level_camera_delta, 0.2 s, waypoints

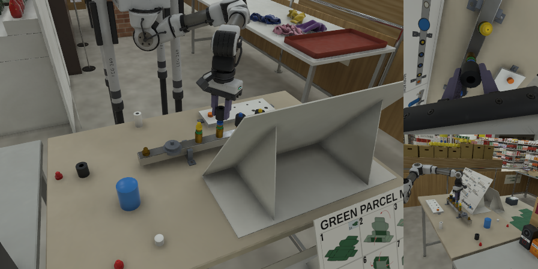R 70 491 774, 1 100 0, -84 0 55, 32. Base. Camera 1482, 1 60 80, 100 -2 0

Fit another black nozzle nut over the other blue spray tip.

R500506500500500500491
